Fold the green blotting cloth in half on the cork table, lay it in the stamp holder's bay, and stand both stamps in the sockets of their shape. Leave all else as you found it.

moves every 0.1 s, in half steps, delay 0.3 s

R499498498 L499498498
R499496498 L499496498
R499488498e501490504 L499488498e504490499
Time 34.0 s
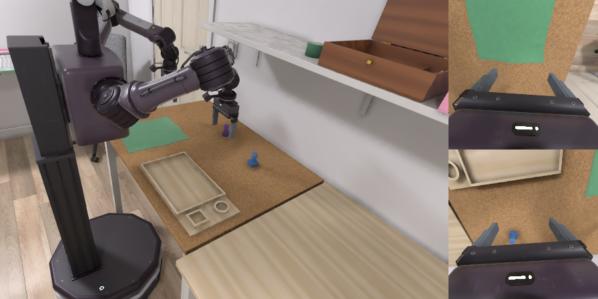C533 R510637485500600500445500584110e493554413 L444643569500600500445500583110e373555585

R497476500e501476504 L497476500e504476499
R497466500e502466506 L497466500e506466500
R497458497e501460504 L499456498e506460500
R499448498e498456504 L499448498e504456499
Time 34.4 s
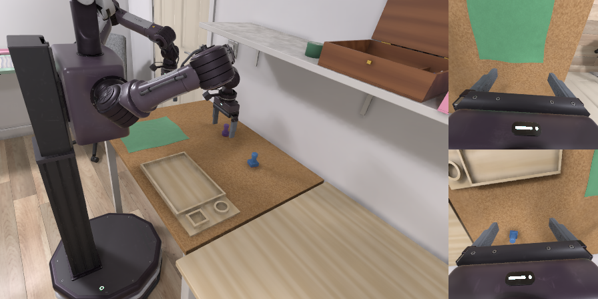C533 R511634485500600500445500584110e493552413 L444640569500600500445500583110e373553585

R499450498e500456506 L499450498e503456497
R499456498e501460504 L499456498e504460499
R499460498e501462504 L499460498e506462500
R499458498e501462504 L499460498e504462499
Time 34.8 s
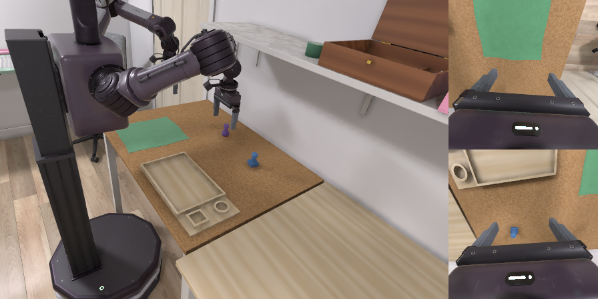C533 R510623485500600500445500584110e493542413 L444629569500600500445500583110e373544585

R497460497e501462504 L497460497e504462499
R496462498e502462506 L497462497e506462500
R497460500e502462506 L497460500e506460500
R499462498e502462506 L497460500e506460500
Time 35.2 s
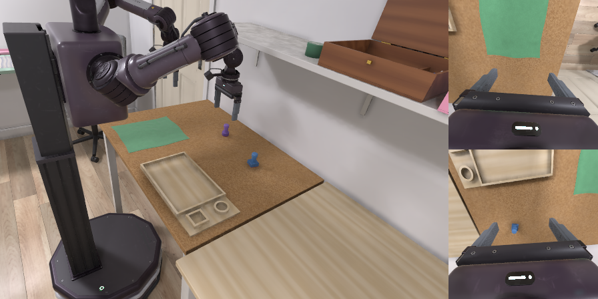C533 R511614485500600500445500584110e493533413 L444620569500600500445500583110e373535585

R499462498e501460504 L499460498e506460500
R499458498e501460504 L499460498e506460500
R499458498e501460504 L499458498e506460500
R497458497e501460504 L497456497e504458499
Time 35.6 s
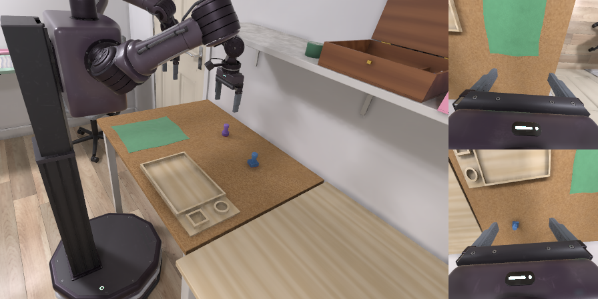C533 R511607485500600500445500584110e493525413 L444612570500600500445500583110e373526585

R497460497e501460504 L497460497e504460499
R497460500e502462506 L499462498e506462500
R497458500e502462506 L499460498e506460500
R499458498e502460506 L499458498e506458500
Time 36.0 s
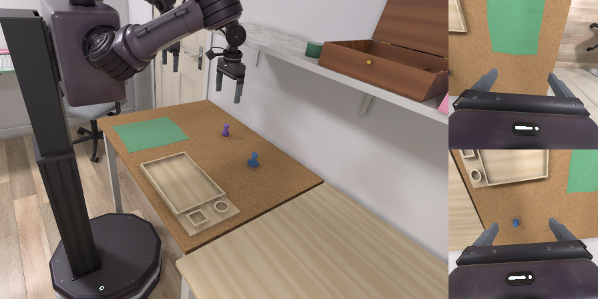C533 R511598485500600500445500584110e493516413 L444603569500600500445500583110e373517585

R499466498e504462505 L497464500e506460500
R497476497e505468506 L497474500e507466502
R497486497 L499486498
hold
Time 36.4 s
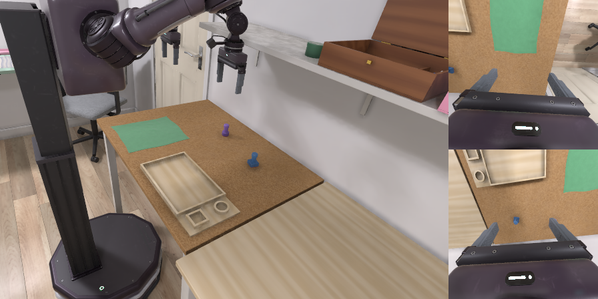C533 R510589485500600500445500584110e493507413 L444594570500600500445500583110e373508585

hold
hold
hold
hold
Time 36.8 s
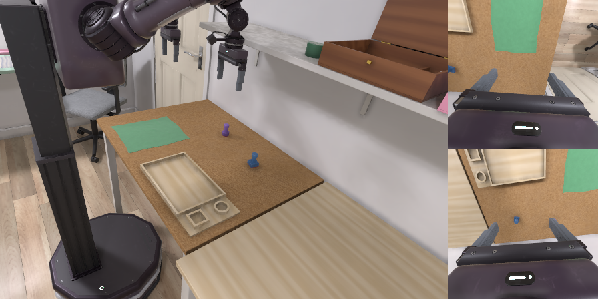C533 R511588485500600500445500584110e493505413 L444594570500600500445500583110e373506585

B498502500
B491507501
B481515502
B471523503
B462530503
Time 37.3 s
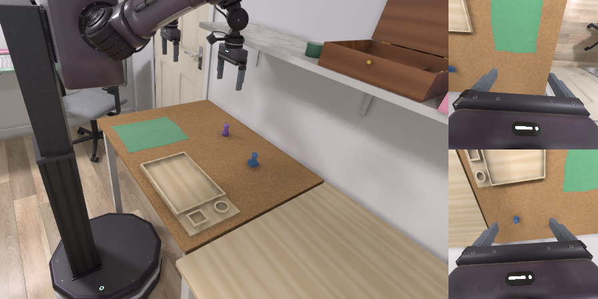C533 R510588485499600500445500584110e491505413 L444594570500600500445500583110e371506585

B456534504
B453537504
B451538505
B452538504
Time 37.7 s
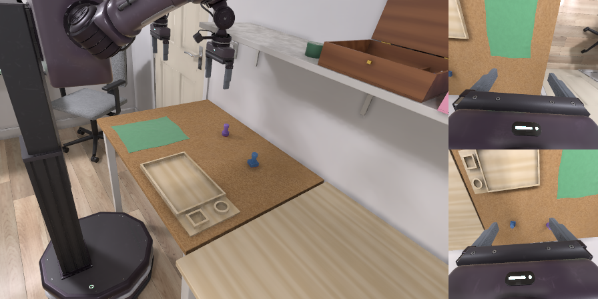C533 R492588487500600500444500583110e472505416 L425593571500600500444500583110e349506587

B455536504
B460532504
B467526503
B475519502
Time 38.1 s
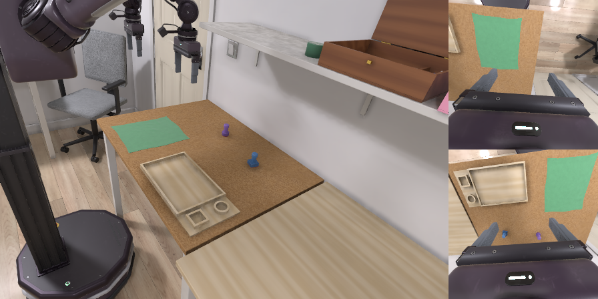C533 R464588491500600500443500582110e446505420 L396593574500600500443500582110e322506588

B485512502
hold
hold
L503500497
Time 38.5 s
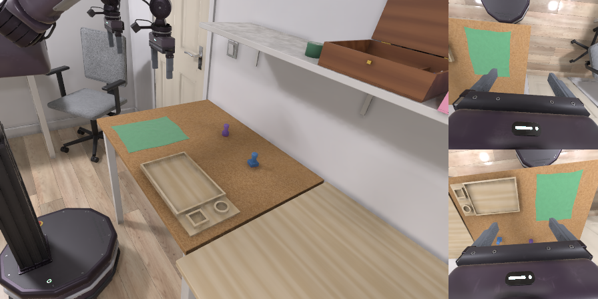C533 R446587493500600500443500582110e432505422 L378593576500600500442500582110e307506589

hold
hold
hold
hold
